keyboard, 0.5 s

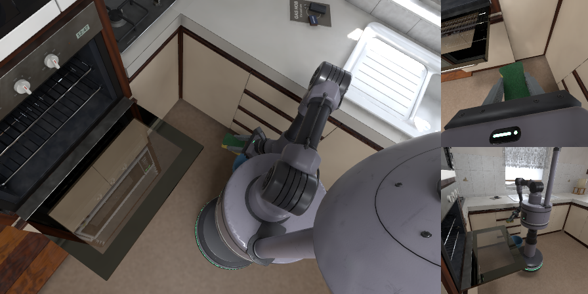R 206 1165 473, -60 72 35, 51 1 86, 51. Camera 1939, 12 93 36, 99 -13 0

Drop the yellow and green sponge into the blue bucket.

> d86 f83 w18 k1 e16 l1 x2
